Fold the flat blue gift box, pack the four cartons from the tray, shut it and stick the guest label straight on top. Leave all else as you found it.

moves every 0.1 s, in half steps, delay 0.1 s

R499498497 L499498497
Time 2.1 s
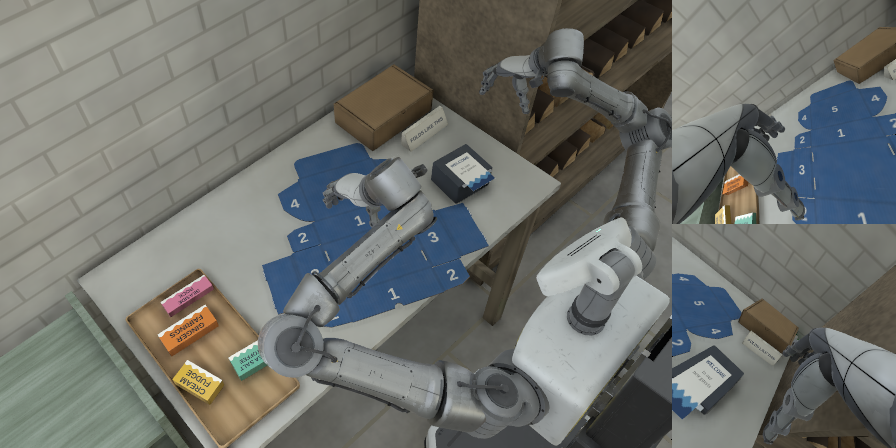C553 R597781554500600500429500571104t509490633i525612635m507613635r489613631e682788527 L503773460500600500570500429104t509510633i525388635m506387635r489387631e472747370

R499494497 L499496497
R499486497e496490502 L499488497e499490502
R501474496e497478501 L501476496e499478502
R501462496e499466502 L501462496e499466502
R502452497e496458502 L501454496e501460503
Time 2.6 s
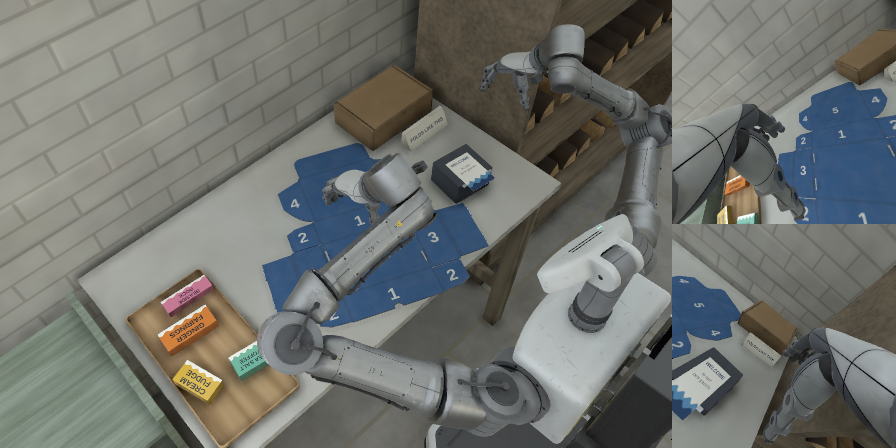C553 R597777554500600500429500571104t509490633i525612635m507613635r489613631e682783527 L503768460500600500571500429104t509510633i525388635m506387635r489387631e473742370

R501442498e493450503 L499444497e502454504
R499448497e493454503 L501448498e501456503
R499454497e496458502 L502454497e501458503
R501458496e497460501 L501458496e499462502
R501458496e497460501 L499458497e499462502
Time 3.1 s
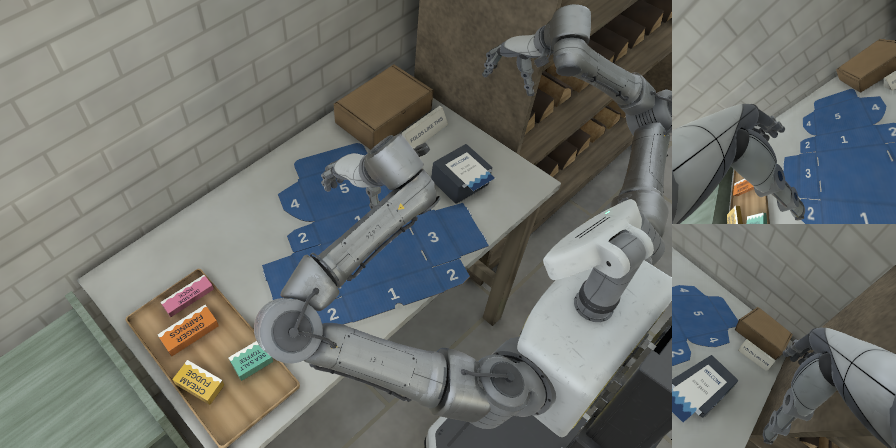C553 R597764554500600500429500571104t509490633i525612635m507613635r489613631e682771527 L503756460500600500571500429104t509510633i525388635m506387635r489387631e473731370

R501456496e496460502 L499456497e499462502
R499456497e496462502 L499458497e499462502
R499458497e496462502 L501460496e499462502
R499458497e496460502 L501458496e499462502
R501458496e497462501 L499458497e499462502
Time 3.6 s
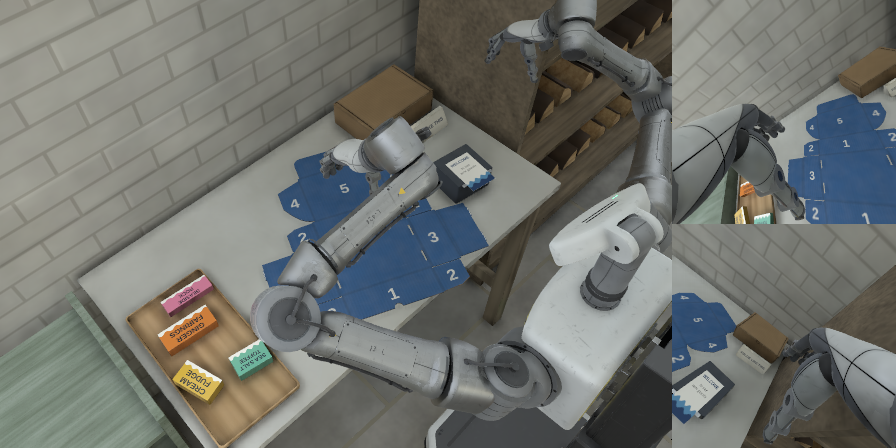C553 R597754554500600500429500571104t509490633i525612635m507613635r489613631e682761527 L503745460500600500571500429104t509510633i525388635m506387635r489387631e473720370

R501456496e496460502 L499458497e498462503
R501452496e496458502 L499454497e498458503
R499452497e496454502 L501452496e499456502
R499454497e497456501 L501454496e499458502
R502456497e497458501 L501456496e499460502
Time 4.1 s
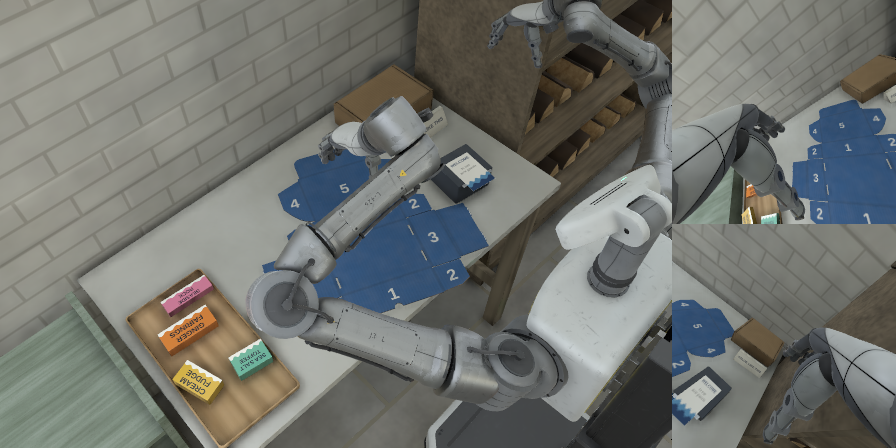C553 R597743554500600500429500571104t509490633i525612635m507613635r489613631e682750527 L503734460500600500571500429104t509510633i525388635m506387635r489387631e473709370

R502454497e496458502 L499456497e501460503
R501458496e496462502 L499460497e499462502
R499466497e499466502 L501468496e496466502
R499480497e500478500 L501480496e496476502
hold
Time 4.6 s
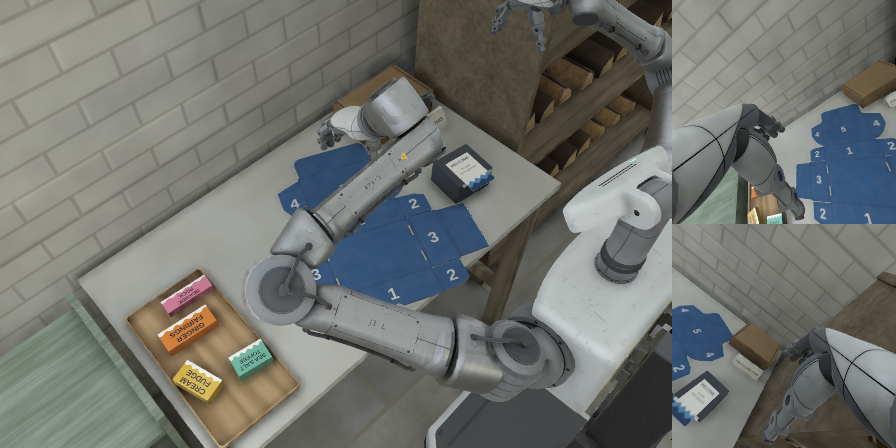C553 R597734554500600500429500571104t509490633i525612635m507613635r489613631e682740527 L503725460500600500570500429104t509510633i525388635m506387635r489387631e472699370

hold
hold
hold
hold
B498501500
R501496496 B489504498
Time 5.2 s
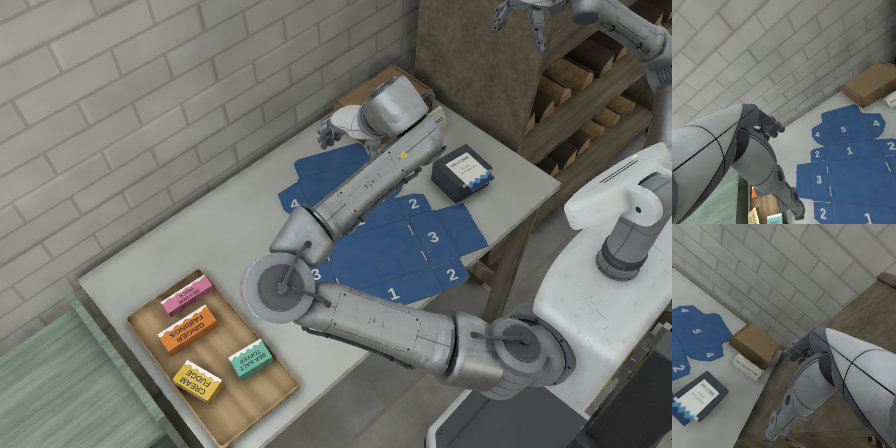C553 R597734554500600500429500571104t509490633i525612635m507613635r489613631e682740527 L503725460500600500571500429104t509510633i525388635m506387635r489387631e473699370

B475509495
B461514493
B450518491
B444520490
B443521489
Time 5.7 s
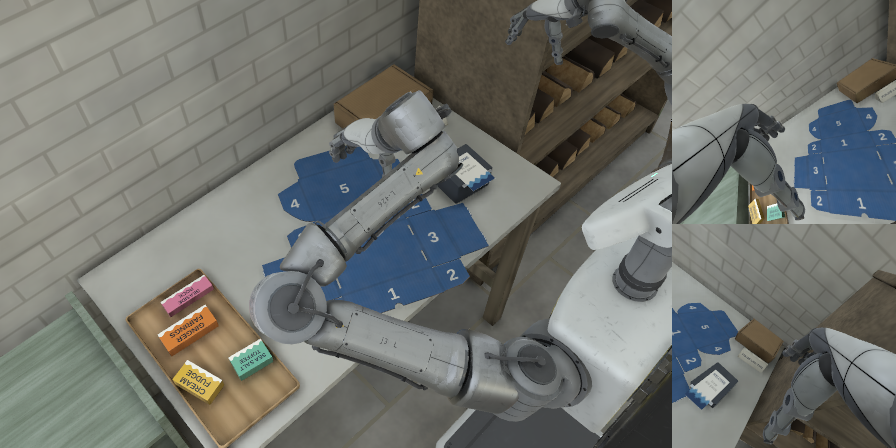C553 R609734538500600500431500572104t509490633i525612635m507613635r489613631e696740505 L512725446500600500569500428104t509510633i525388635m506387635r489387631e481699354

B447519490
B456516492
B469511495
B484506497
hold
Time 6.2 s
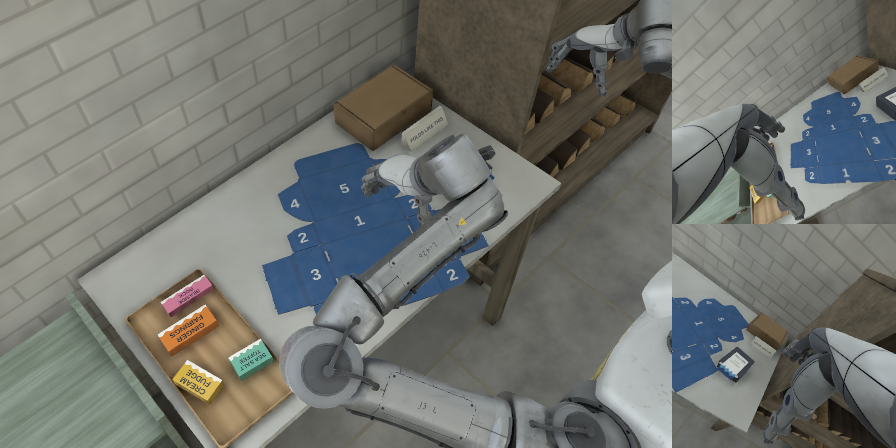C553 R623733516500600500433500574104t509490633i525612635m507613635r489613631e706741485 L524725427500600500567500426104t509510633i525388635m506387635r489387631e489700339

hold
hold
hold
hold
hold
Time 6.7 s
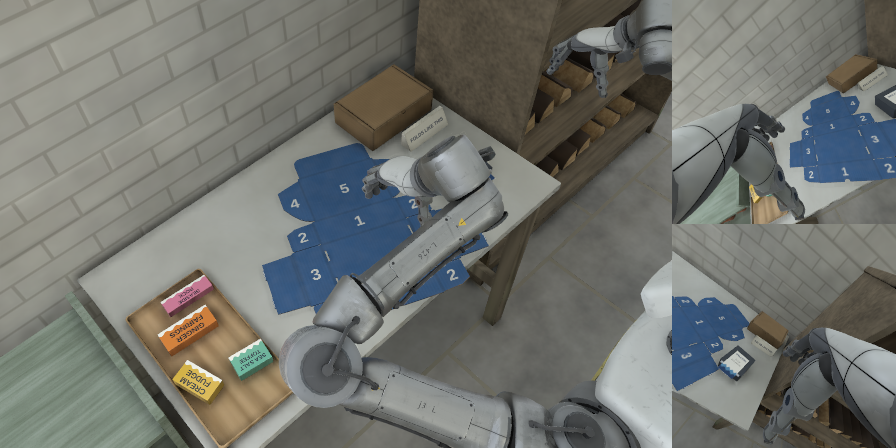C553 R623734517500600500433500574104t509490633i525612635m507613635r489613631e707740485 L524725428500600500567500426104t509510633i525388635m506387635r489387631e489699339

hold
hold
hold
hold
E503502
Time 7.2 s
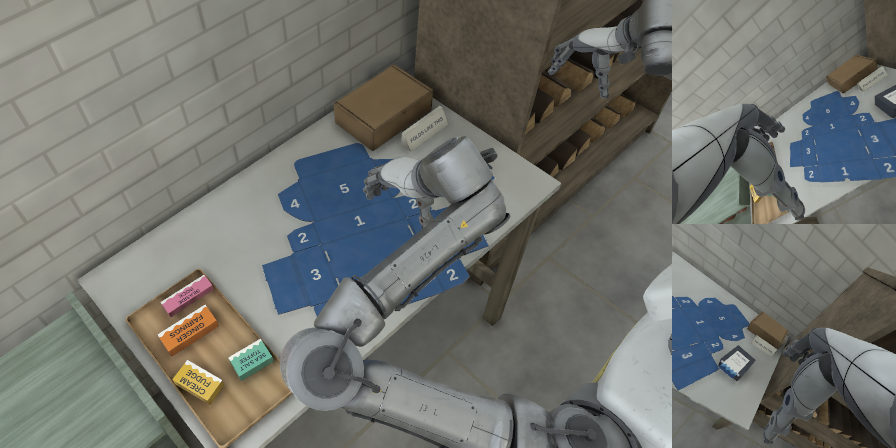C553 R623734517500600500433500574104t509490633i525612635m507613635r489613631e707740485 L524725428500600499567500426104t509510633i525388635m506387635r489387631e489699339

E518513
E536525
E545531
E536525
hold
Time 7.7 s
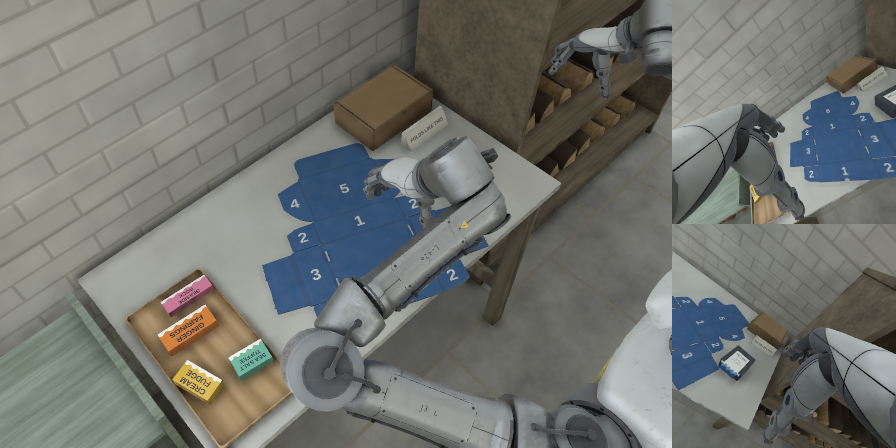C553 R623734516500600500433500574104t509490633i525612635m507613635r489613631e707740485 L524725427500600500567500426104t509510633i525388635m506387635r489387631e489699339

hold
hold
hold
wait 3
L497498503
L491500519503504497500
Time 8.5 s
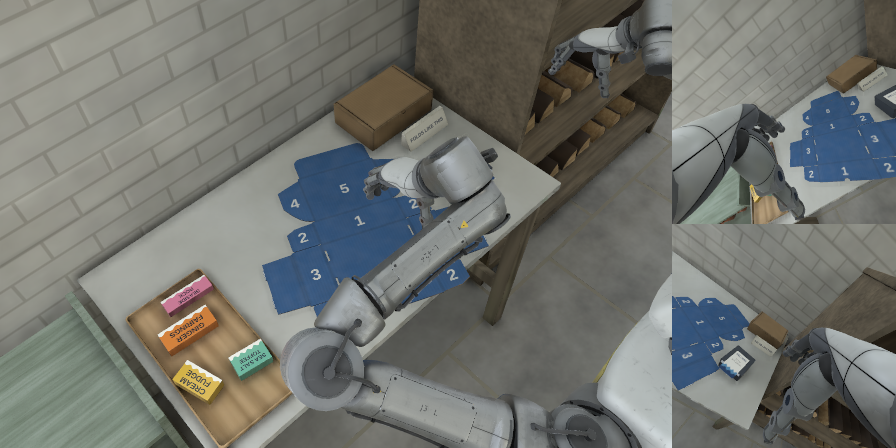C553 R623734516500600500433500574104t509490633i525612635m507613635r489613631e707740485 L524725427500600500567500426104t509510633i525388635m506387635r489387631e489699339

L482502541503510494500e494528527
L468506563502514491500e492544541
L454514585504516490500e493558553
L435526600508516491500e493574558
L417542611511516491500e496588564
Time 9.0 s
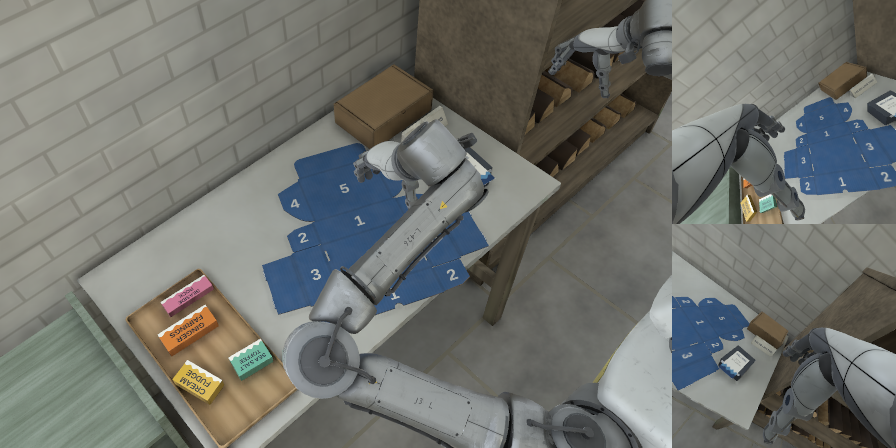C553 R623734516500600500433500574104t509490633i525612635m507613635r489613631e707740485 L517727443507600501559497419104t509510633i525388635m507387635r489387631e488711349

L398566610510516492500e499606564
L381596606508514494500e505616561
L371628593507512498500e512626559
L365660575503508503500e520632553
L370686552499506507500e527632545
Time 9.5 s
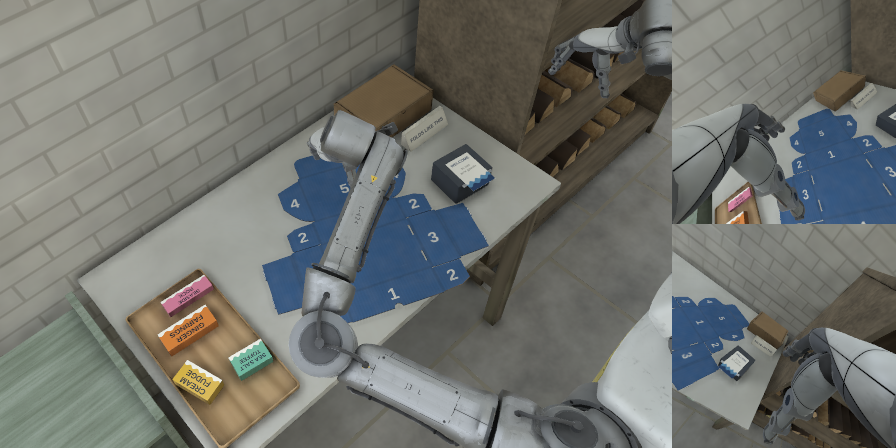C553 R623734516500600500433500574104t509490633i525612635m507613635r489613631e707740485 L489750471513599504547497412104t509510633i525388635m506387635r489387631e490739365

L381702528495504509500e532624537
L398706503492504509500e536616529
L421700483489504509500e537606522
L440682471486506509500e538590518
L459652468488504508500e533570514
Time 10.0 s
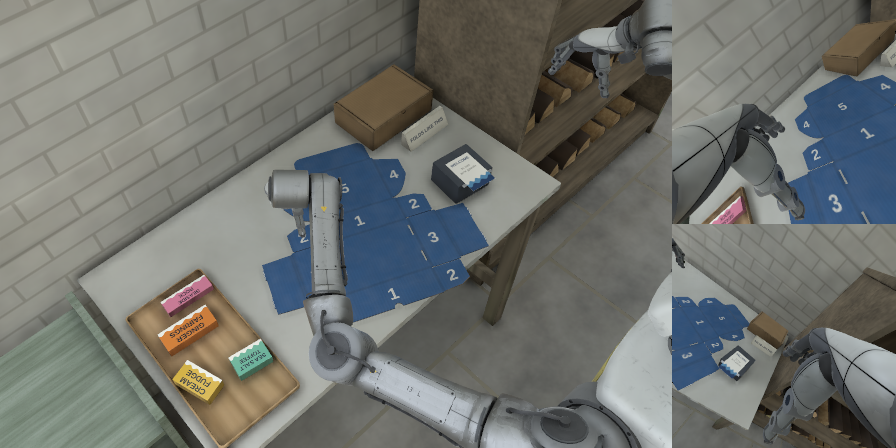C553 R623734516500600500433500574104t509490633i525612635m507613635r489613631e707740484 L462801474509600495543492410104t509510633i525388635m506387635r489387631e498766371

L474608472492504506500e525548509
L487562478496502504500e516530506
L497524489
L500504494499500501500
hold
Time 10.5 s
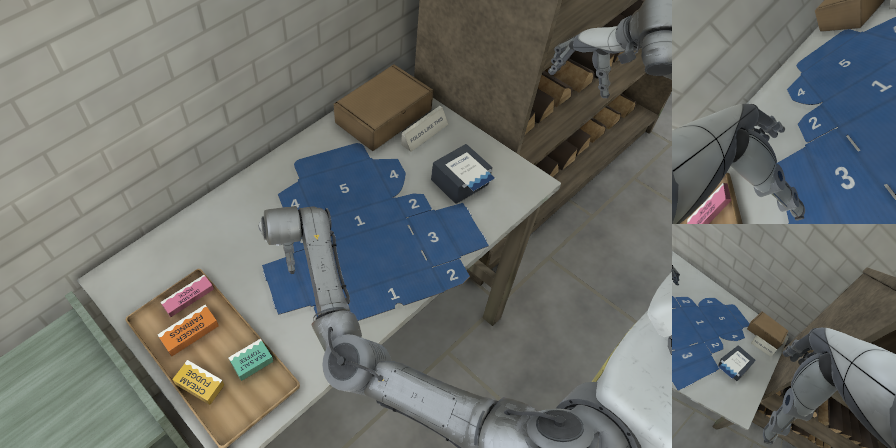C553 R623734516500600500433500574104t509490633i525612635m507613635r489613631e707740484 L457821469505599489541488410104t509510633i525388635m506387635r489387631e501773372

hold
hold
L501498496
R498500496
R489510501499500499500
R474530509496498499500
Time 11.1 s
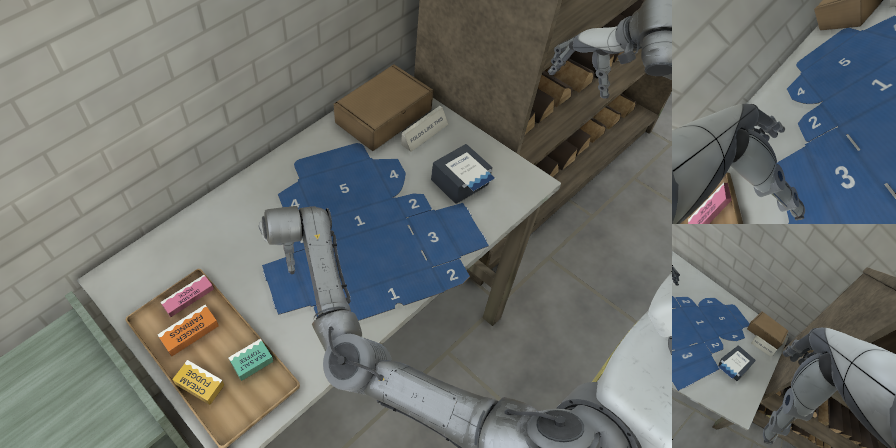C553 R623735517500600499433501574104t509490633i525612635m507613635r489613631e706741485 L457821469505599489541488410104t509510633i525388635m506387635r489387631e501773372

R453552517494496497500e467518516
R433576521493494496500e460524518
R418598520491492495500e450532520
R403618515491490492500e437536522
R394636507492488490500e430542521
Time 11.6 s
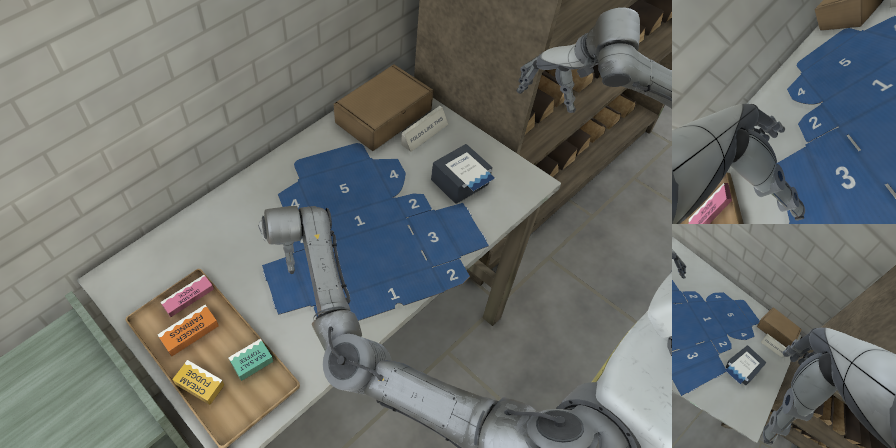C553 R605756522505600492429510570104t509490633i525612635m507613635r489613631e696747489 L457821469505599489541488410104t509510633i525388635m506387635r489387631e501773372

R391648496497484489500e423540520
R392654486499482486500e422540516
R400654477502480486500e419536513
R412648469505480486500e423532508
R427636464508480485500e428528505
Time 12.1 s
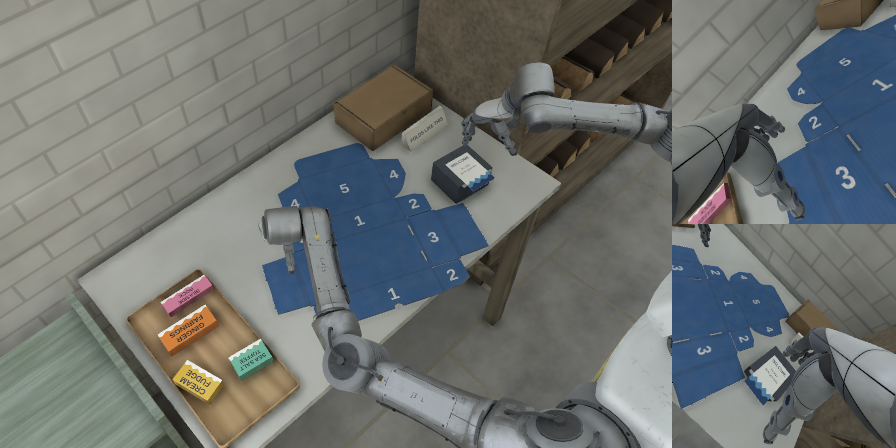C553 R579795519520598492421521558104t509490633i525612635m507613635r489613631e676755493 L457821469505599489541488410104t509510633i525388635m506387635r489387631e501773372

R440618465508480488500e434524502
R454598467507482490500e443518500
R467574473507486493500e455512500
R482548481505490494500e469510499
R494522489e482506500
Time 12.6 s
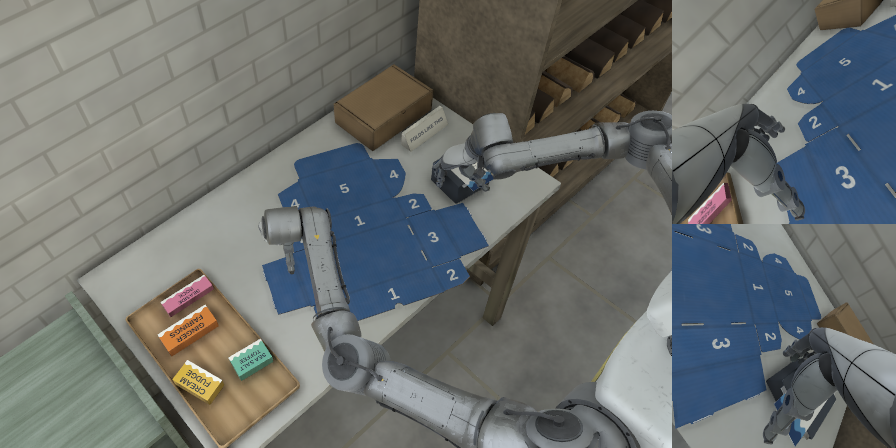C553 R569818512530595500416527548104t509490633i525612635m507613635r489613631e664759493 L457821469505599489541488410104t509510633i525388635m506387635r489387631e501773371

R498504496
hold
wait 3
R503498497
R503496494
hold
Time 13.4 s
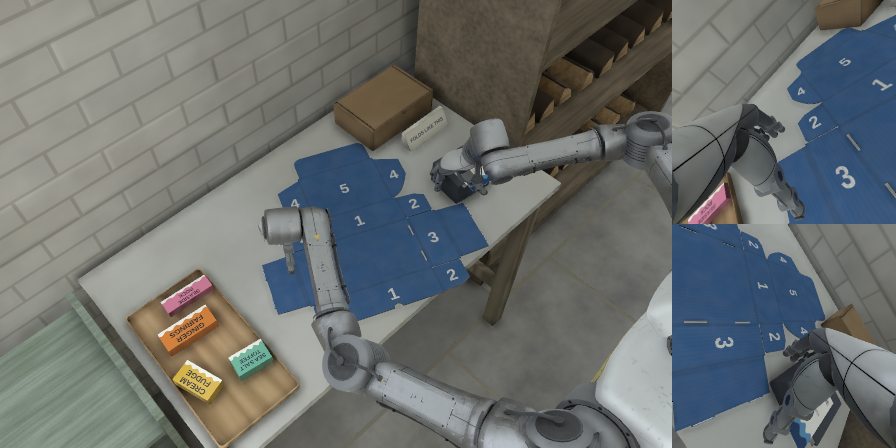C553 R569819512530595501416526547104t509490633i525612635m507613635r489613631e664759493 L457821469505599489541488410104t509510633i525388635m506387635r489387631e501773372

hold
hold
R499530499501498501500t500503501i500497501m500497500r500497500 L501528499t500497501i500503501m500504500r500504500
R497558500t501507501i500493501m500493500r500493500 L501558499t501493501i500507501m500507500r500507500
R497568500t501509500i500490500m500490500r500495500 L501568499t502490500i500510500m500510500r500510500
R494554500t501504500i500497499m500495500r500495500 L501552501t502490500i500510499m500510500r500510500
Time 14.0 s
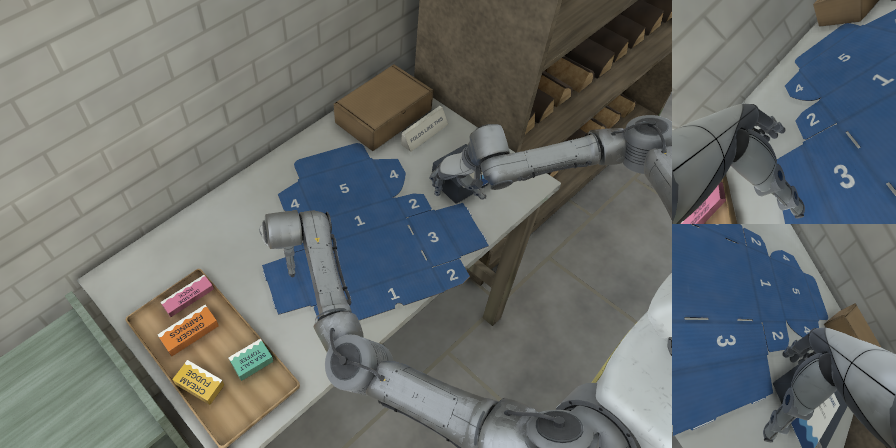C553 R568826512530595501415526547095t510495634i525606636m506608635r489608631e663764492 L457829469505599489541487410095t510505634i525394636m506393635r489392631e504776373

R496544499t500502499i500498499m500496500r500495500 L500540500t501491499i500509499m500510500r500510500
R496532499t500504500i500498500 L503530500t501491500i500509500m500510500r500510500
R496520499t500513501i500493501m500496500 L503518500t502490500i500510500m500511500r500510500
R497510495t500503500i500498500m500499500 L505510497t502490500i500510500m500511500r500511500
R499510489t500497500i500501500 L512508492t500499500i500501500m500500501r500505500
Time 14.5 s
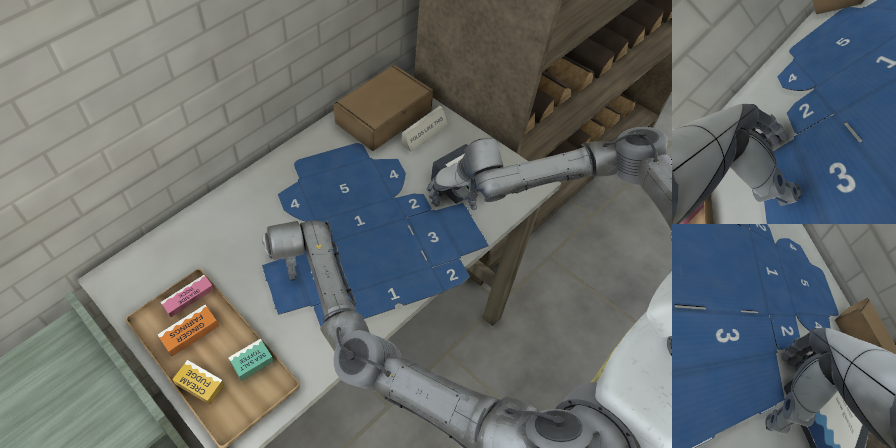C553 R567834513529596502415525547078t511506634i524600636m506601635r489603631e662768491 L457837471505599489541488410064t512489634i525408635m506409635r489409631e507778376

R502508486i501503500m500501500 L519508485t500490500i500508500m500502500r500505500
R505508483499496499500 L520508472499502499500t501488499i500509500m500503499r500504500
R506508481497492497500i503502500 L519508461497504497500t500494500i500506500m500503500
R509508481496488499500i504501500 L518506449496508496500t500497500i500506500m500504500r500505500
R512510481494486500500 L518506444494510497500t499498500i500507500m500504500r499500500
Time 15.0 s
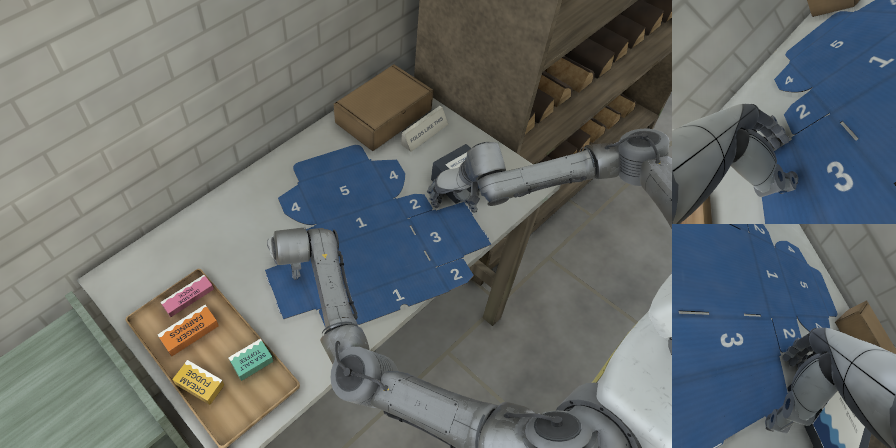C553 R567835510528596503414523545086t510501634i522604635m506601635r489603631e664769491 L461837466504599490540489409048t514478634i525414635m506414635r489417631e503784365

R516510479493484502500i505498501 L521506438494512497500t500496500r500499500e478518443
R519510479493484502500 L525506433494512497500t499504500i500501500m500501500e478516440
R519510479493484502500i505495501 L527506431493512496500e481516437
R519510479493482499500i504494501 L532508429493514496500e485516438
R519510479493482499500i503493501 L535508432493514496500
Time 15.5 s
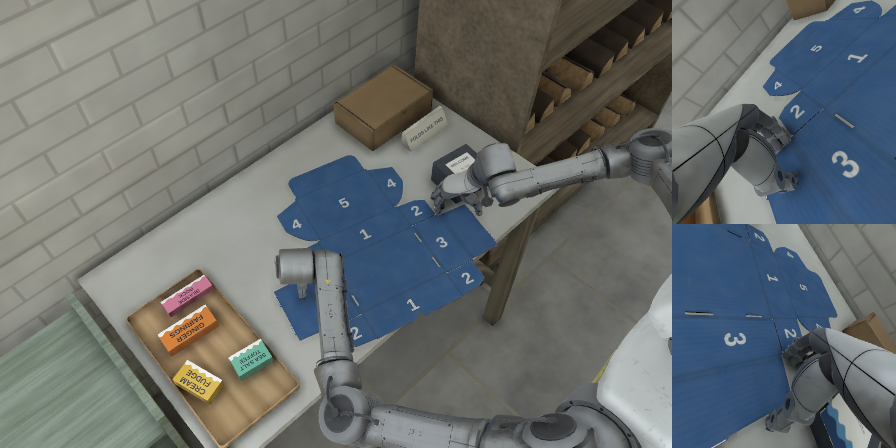C553 R570835506522598503408520533087t510500634i525606635m506601635r489603631e671768491 L466837451504599487530487406048t514480634i525415635m506417635r489417631e497790347

R519510482493482499500i502492501 L537508431491512498500
R519510482493482499500 L539508433491512498500i500503500
R519510482493482499500i501492501 L540510434491512498500i500504500
R519510485494484500500 L539510438493512496500
R518510486494486500500i500494501 L538510443493512496500i501505500
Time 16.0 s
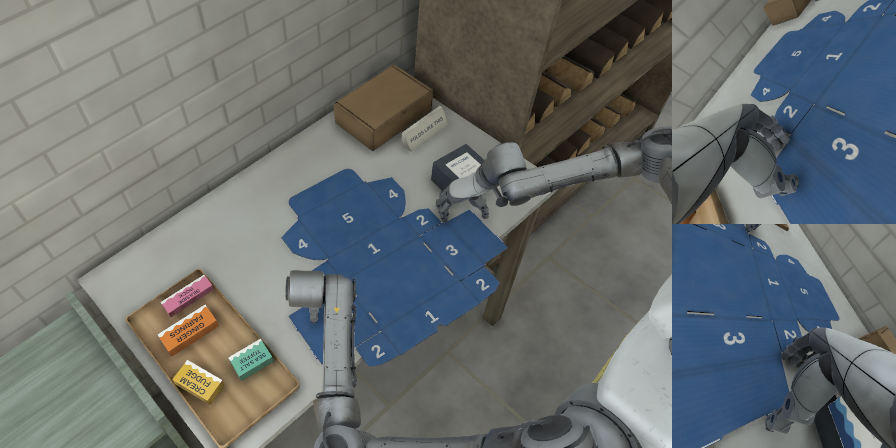C553 R574836503518598502403518518085t510500634i526602635m506601635r489603631e676767490 L475837435503599484520484403049t513481634i524415635m506417635r489417631e496793331

R516508488494488497500 L533510451491510498500i501505501
R514508488496490496500 L529508459493508499500
R512508489497492497500 L524508465493506499500
R511508491497492497500i500496501 L522510469494506497500
R510508492 L519510476i500502500
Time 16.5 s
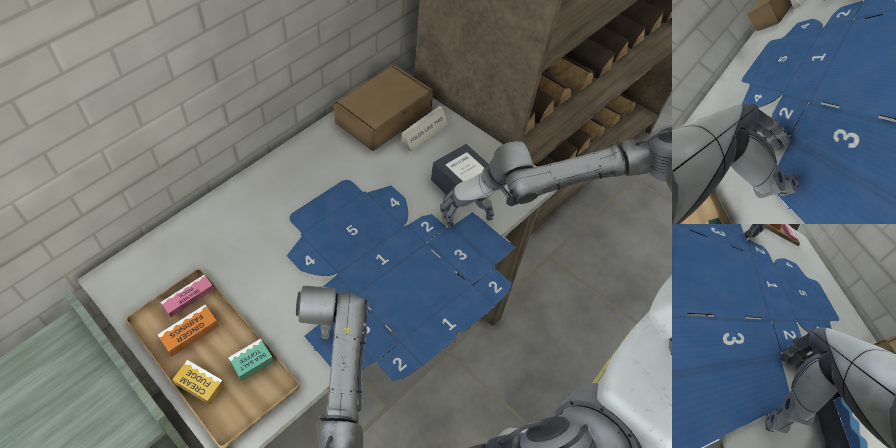C553 R576836501516599500402515509084t510500634i526600636m506602635r489603631e679766490 L482836426502598482513482403047t513481634i525418636m506417635r489417631e495794323

R508508494498496496500i500497501 L513510479i500501500
R508508494498496496500i500497501 L508510485494502500500
L507510490i500501500
Ri500498500m501500501 Li500501500
L504510493
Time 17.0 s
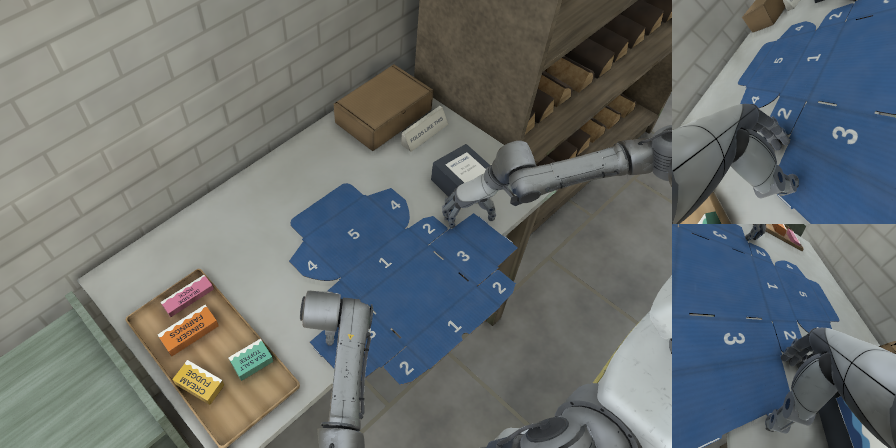C553 R577836500515599500401515506085t510500634i525601636m506602635r489603631e680765490 L484836423502598482512481402048t513481634i524418635m506417635r489417631e495794321

Li501501500
L504510493496502499500
Ri500499500
hold
R504506498 L503506494
R504488501 L500488494i501501501
R501468501498498496500m500498501r500498500 L500468494
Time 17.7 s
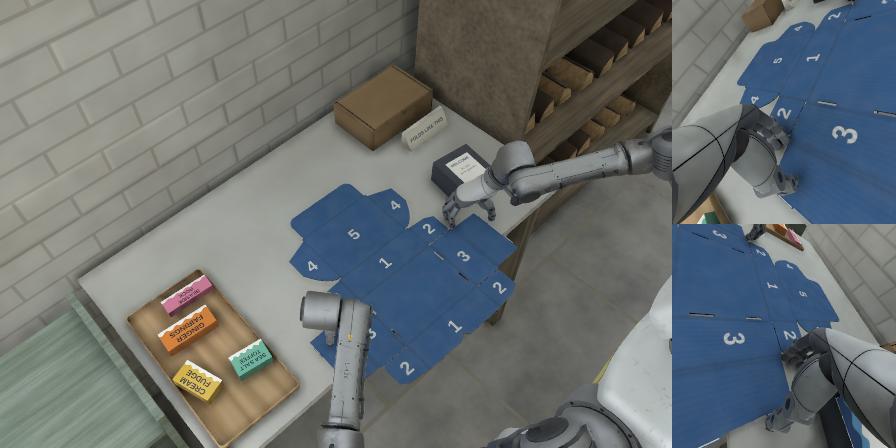C553 R577836500515599500401515506084t510500634i525600636m507602635r489603631e680765490 L484836423502598481511481402048t513481634i525417635m506417635r489417631e495793321

R492466490499492499500t501503500i500496500m500496500r500495500 L511460494503502500500
R482478473499484501500r500495500e478486507 L532468486511504499500i500499499
R462492444497468506500t501503500m500496500r500495500 L569480474524510497500i499499499
R441496422496454510500t501503500i500497500m500495500r500496500 L600486463538516497500
R431500409495446512500t501504500 L621492455545518495500
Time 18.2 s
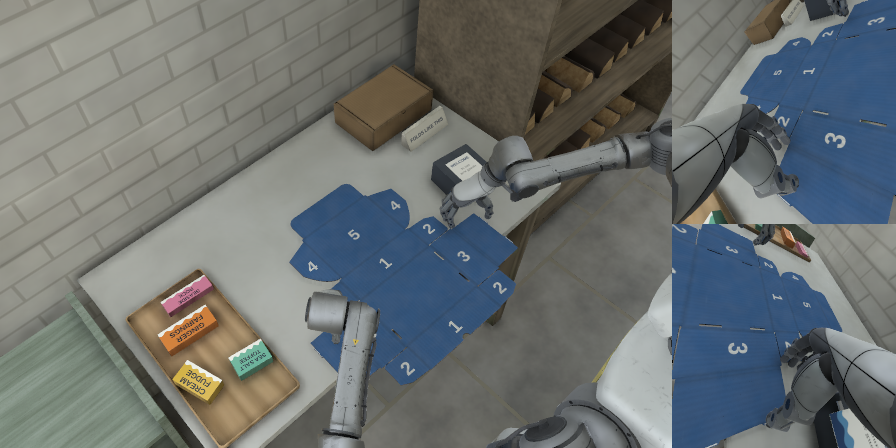C553 R571831493514599501402514489077t511504634i525596636m507597636r489596631e674763492 L493829420502600492506492401048t513481634i525417635m506417635r489417631e498797310

R431498409496446513500 L625494454548520495500
R434498414496450513500t500509500i500496500m500497499 L626496455549520493500
R439498421496456510500t500501500i500500499m500500499 L628498456549520493500
R448500429495462509500t500505500i500498500m500498500 L627500458549520493500
R456500439496468507500t500497500i500502500m500501500 L625500459551520494500
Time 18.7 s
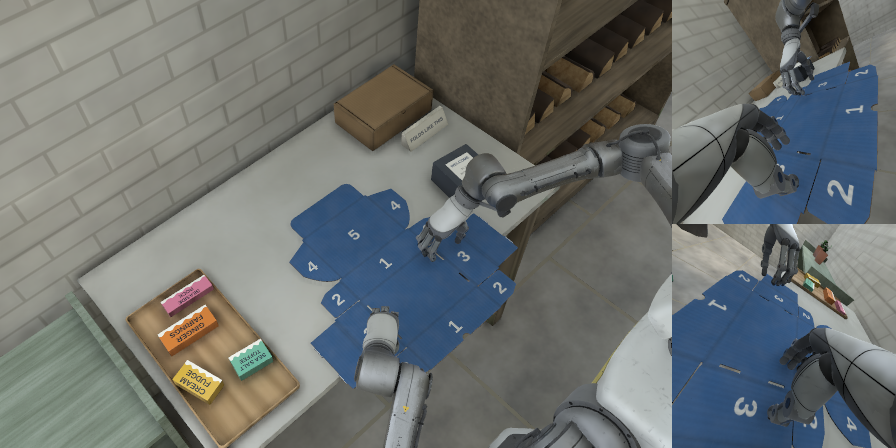C553 R554831472503600502415504448066t512510634i525593635m507593635r489594631e657767491 L525828410508594533490533406048t513481634i525417635m506417635r489417631e518811283

R466506454497480506500 L620502462551518494500
R480514469500490503500 L609506469548516495500
R490528481 L581520481539510495500
R495536488 L548534495528504496500
R498536496e493516493 L524554503517498496500
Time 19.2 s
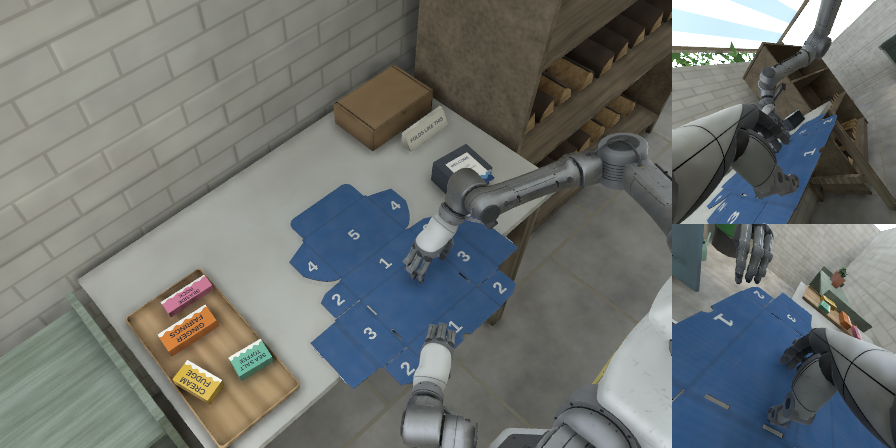C553 R547835462500600501422501437069t512508634i525594636m507594635r489594631e650772489 L551829404517574565481567428048t513481634i525417635m506417635r489417631e537815267

R499526499 L512560508511496497500
R503524500 L494544522
R503528500 L476516535
Rm500502501 L476486532497498500500
Ri500503500 L485466519494496500500
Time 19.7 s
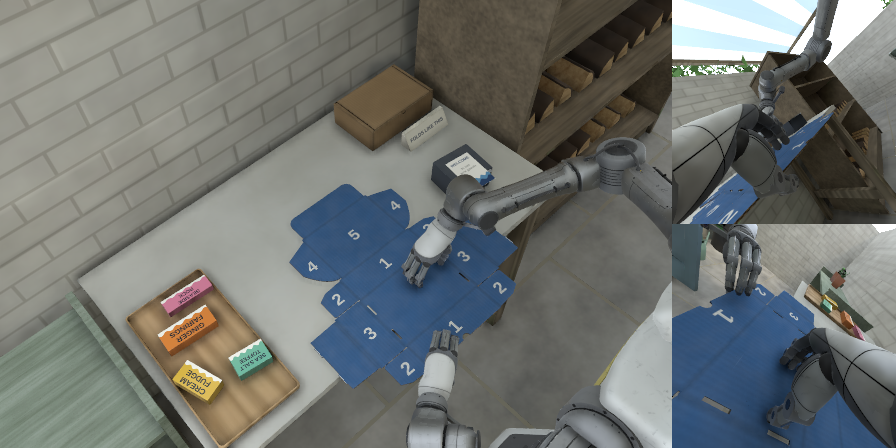C553 R546837462499600500422499437069t511507634i525591635m507592635r489594631e650772488 L550838410517569570484572433048t513481634i525417635m506417635r489417631e536817272

Rt500502500i500504500 L492450515490492502500
Rt500502500m500503501 L490440520483488504500e562552542
Rt500503500i500505500 L483438531476482506500t501496500e561562573
R506528503m500504501 L474440538471478506500
Ri500505501 L464450549469474505500t501493500
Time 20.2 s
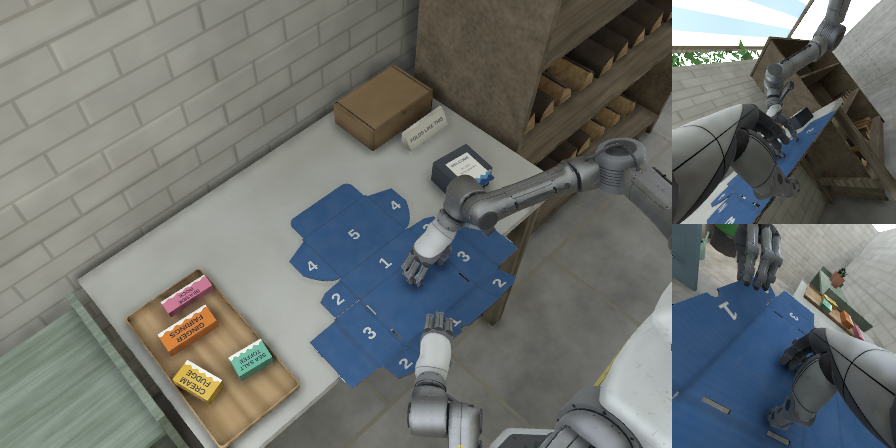C553 R546837462499600501422499437069t511507634i525592635m507593635r489594631e650773489 L547827415509579561490562422053t513486634i525417635m506417635r489417631e548829285

Rm499503502 L455462556472472502500t501492500
Rt500503501i499505501m499503502 L451478561477474501500t501491500
L449496559480478501500t502491500
L452514554486480501500t502491499
Ri500506500 L457524548492484500500t501491499
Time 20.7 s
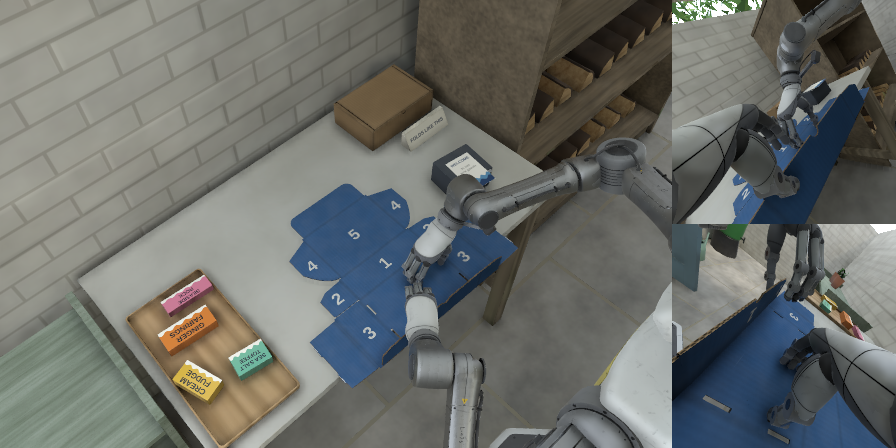C553 R546837462499600500422499437069t512508634i525593636m506593635r489594631e650773489 L535822427497590543507543410050t513483634i525417635m506417635r489417631e545833312

L468528536496488502500
Rm500504501 L477526522499492501500
L488516511
Ri500506499 L494506497500500500500
Rm500503501 L502488477500508500500t501494500
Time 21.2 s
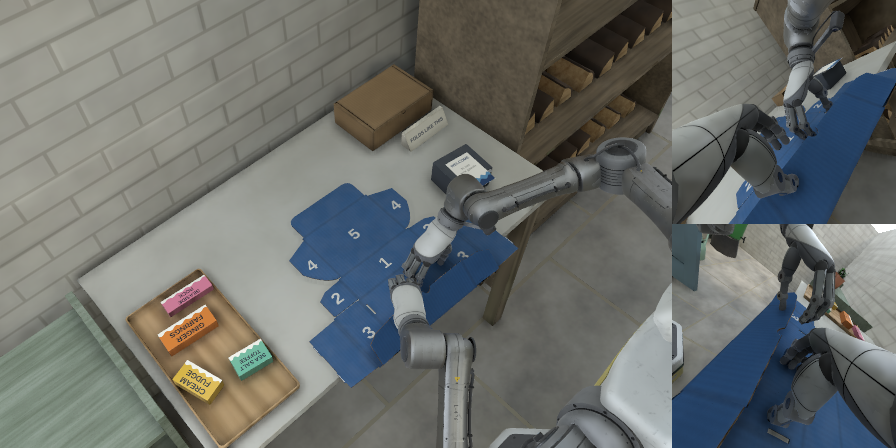C553 R546837462499600501422499437069t512509634i524593636m506594635r489594631e650773489 L530826433494592540514540410047t513481634i525417635m506417635r489417631e546834316

L509470454499518501500
Rt500502500i501500500 L513474428497522500500
Rt500505500i500497501m500500501 L511490416497522500500t500500501
Rt500511500i500493501m500497501 L498504412499520499500t500502500e473470398
Rt501517499i500490500m500496500 L484508419499520499500t499503500e469460397
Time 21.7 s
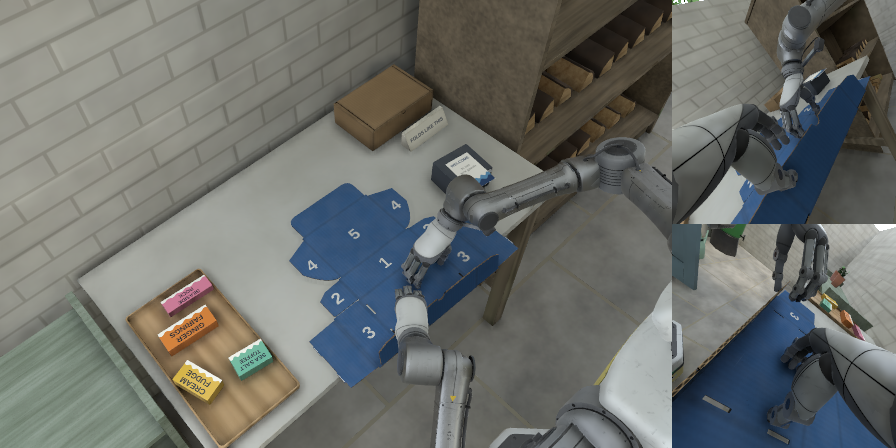C553 R546837462499600501422500437071t512508634i525598635m506593635r489594631e650773489 L532822418499592539500539408042t514476634i525417635m506417635r489417631e537828299

Rt501516499 L471514431501520499500t499504500
Rt501516499 L460516448506518500500t499504500
Rt501513500 L455510487504514498500
Rt500509500i499493501m500499501 L456502525501510499500
Rt500507500i500494501 L459496555500506500500
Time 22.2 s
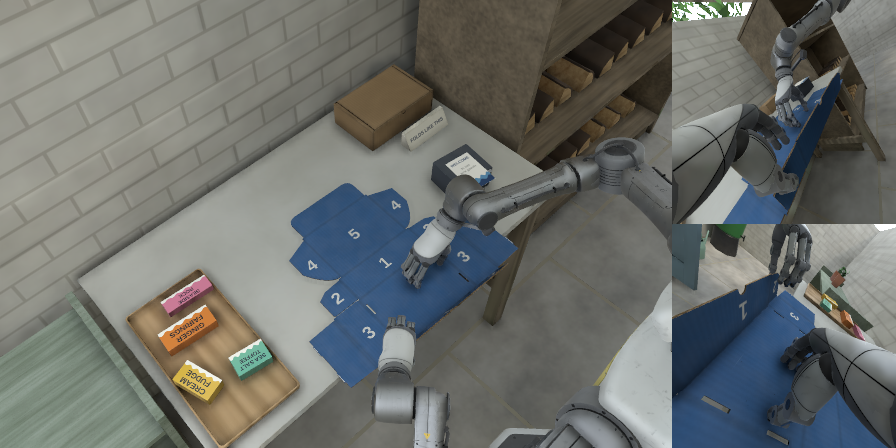C553 R546837462499600501422500437069t512509634i525596635m507592634r489594631e650773489 L524825407506591541487541410048t513481634i525417635m506417635r489417631e526817284

Rt500505500i500496500 L464496567
Rt500504500i500496500m500501500 L480496571
Rt500503500i500497500 L500498569500496500500
Rm500501501 L522498563499490501500
Rt500502501 L538498556499486501500e545546573
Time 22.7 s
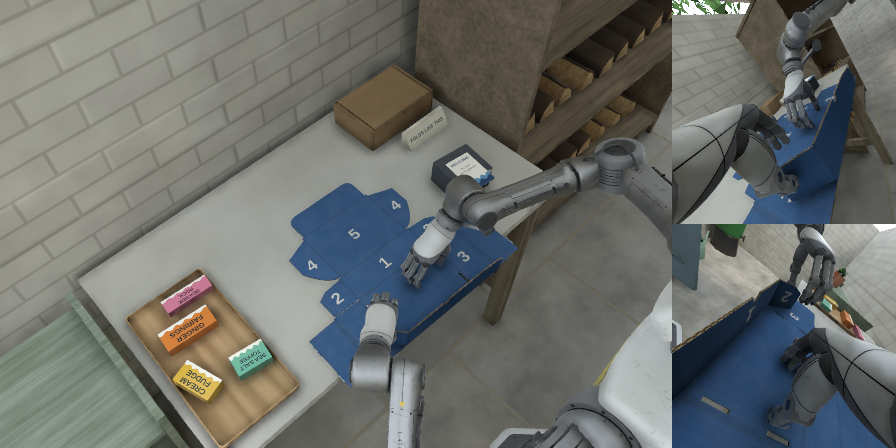C553 R546837462499600501422500437069t512508633i525596635m507592634r489594631e650773489 L519824423506591540487541410049t513482634i525417635m506417635r489417631e522820302

L553498542499484501500
Ri500498501 L561498528499482501500
Rt500501500 L566498511499482501500
Rm500502501 L565500496499484499500t500498499
L557502487499488499500
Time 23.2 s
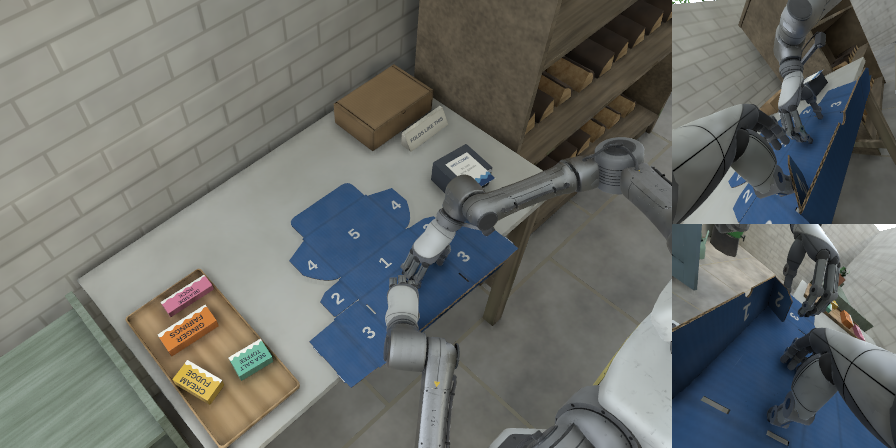C553 R546837462499600501422500437069t512509634i525596635m507592635r489594631e650773489 L532823431500592539500539408049t513482634i525417635m506417635r489417631e538831313

L546502485500490500500t500498500
L526504489500492500500
hold
hold
Lt500501500
